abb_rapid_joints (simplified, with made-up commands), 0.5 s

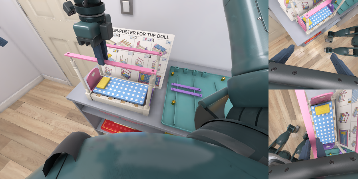R joints 125 26 -107 98 -59 85 20, 428 -80 286, 1 1 -100, 72 -69 0, 17. L joints 113 46 -89 83 -54 93 130, 487 179 353, -3 -44 -90, -100 7 0, 110. Torso joints 391. Base. Head -27 49. Camera 99 -35 495, 58 -29 -76, -45 -89 0
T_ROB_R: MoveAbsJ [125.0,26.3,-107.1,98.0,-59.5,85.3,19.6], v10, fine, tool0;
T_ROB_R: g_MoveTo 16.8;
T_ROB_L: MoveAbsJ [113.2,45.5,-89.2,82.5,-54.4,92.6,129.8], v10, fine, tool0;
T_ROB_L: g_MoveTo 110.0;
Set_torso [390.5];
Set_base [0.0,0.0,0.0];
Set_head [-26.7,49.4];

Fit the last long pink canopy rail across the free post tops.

T_ROB_R: MoveAbsJ [124.3,26.5,-107.4,98.8,-60.2,84.4,20.0], v20, fine, tool0;
T_ROB_R: g_MoveTo 0.0;
Set_head [-26.6,49.4];
